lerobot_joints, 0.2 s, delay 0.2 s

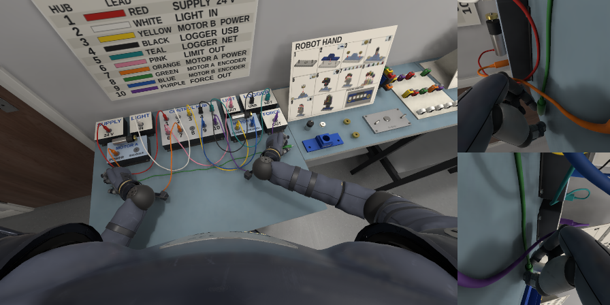R joints 23 30 -71 99 -32 -91 37, 472 -228 11, 22 -79 -57, 97 25 3, 2, tips 14 35 124, 16 57 126, 6 45 63, -10 42 56, -22 42 51. L joints -27 21 -11 115 -52 -76 25, 310 421 16, -17 80 -57, -97 -22 -3, 9, tips 15 -29 124, 15 -64 125, 6 -43 74, -10 -40 66, -22 -39 60. Torso joints 775. Base. Head 0 63. Camera 113 1 666, 45 0 -89, 0 -100 0
{"right_j1.pos": 22.7, "right_j2.pos": 30.4, "right_j3.pos": -70.9, "right_j4.pos": 99.1, "right_j5.pos": -31.5, "right_j6.pos": -91.1, "right_j7.pos": 36.9, "right_grip.pos": 2, "right_thumb_x.pos": 14.4, "right_thumb_y.pos": 34.6, "right_thumb_z.pos": 124.3, "right_index_x.pos": 16.0, "right_index_y.pos": 57.1, "right_index_z.pos": 126.0, "right_middle_x.pos": 6.4, "right_middle_y.pos": 45.2, "right_middle_z.pos": 62.9, "right_ring_x.pos": -10.1, "right_ring_y.pos": 42.2, "right_ring_z.pos": 56.1, "right_little_x.pos": -22.0, "right_little_y.pos": 42.1, "right_little_z.pos": 50.9, "left_j1.pos": -27.1, "left_j2.pos": 21.0, "left_j3.pos": -10.9, "left_j4.pos": 114.8, "left_j5.pos": -51.6, "left_j6.pos": -76.4, "left_j7.pos": 24.6, "left_grip.pos": 10, "left_thumb_x.pos": 15.0, "left_thumb_y.pos": -29.2, "left_thumb_z.pos": 124.2, "left_index_x.pos": 15.5, "left_index_y.pos": -63.8, "left_index_z.pos": 125.3, "left_middle_x.pos": 6.5, "left_middle_y.pos": -43.2, "left_middle_z.pos": 74.2, "left_ring_x.pos": -9.6, "left_ring_y.pos": -40.3, "left_ring_z.pos": 65.9, "left_little_x.pos": -21.5, "left_little_y.pos": -38.7, "left_little_z.pos": 59.6, "t1.pos": 775.1, "forward.pos": 0.0, "left.pos": 0.0, "turn_left.pos": 0.0, "pan.pos": 0.0, "tilt.pos": 63.1}

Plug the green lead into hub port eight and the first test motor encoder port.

{"right_j1.pos": 22.6, "right_j2.pos": 30.4, "right_j3.pos": -70.9, "right_j4.pos": 98.9, "right_j5.pos": -31.3, "right_j6.pos": -91.0, "right_j7.pos": 36.9, "right_grip.pos": 0, "right_thumb_x.pos": 16.1, "right_thumb_y.pos": 47.0, "right_thumb_z.pos": 120.5, "right_index_x.pos": 18.5, "right_index_y.pos": 42.6, "right_index_z.pos": 120.6, "right_middle_x.pos": 6.4, "right_middle_y.pos": 45.2, "right_middle_z.pos": 62.9, "right_ring_x.pos": -10.6, "right_ring_y.pos": 41.7, "right_ring_z.pos": 56.8, "right_little_x.pos": -21.5, "right_little_y.pos": 41.7, "right_little_z.pos": 51.1, "left_j1.pos": -24.7, "left_j2.pos": 17.7, "left_j3.pos": -14.0, "left_j4.pos": 113.4, "left_j5.pos": -54.9, "left_j6.pos": -78.0, "left_j7.pos": 24.2, "left_grip.pos": 10, "left_thumb_x.pos": 15.0, "left_thumb_y.pos": -29.4, "left_thumb_z.pos": 124.3, "left_index_x.pos": 15.3, "left_index_y.pos": -64.1, "left_index_z.pos": 125.3, "left_middle_x.pos": 6.4, "left_middle_y.pos": -43.2, "left_middle_z.pos": 74.1, "left_ring_x.pos": -9.7, "left_ring_y.pos": -40.5, "left_ring_z.pos": 65.8, "left_little_x.pos": -21.3, "left_little_y.pos": -38.8, "left_little_z.pos": 59.7, "t1.pos": 775.0, "forward.pos": 0.0, "left.pos": 0.0, "turn_left.pos": 0.0, "pan.pos": 0.0, "tilt.pos": 63.1}
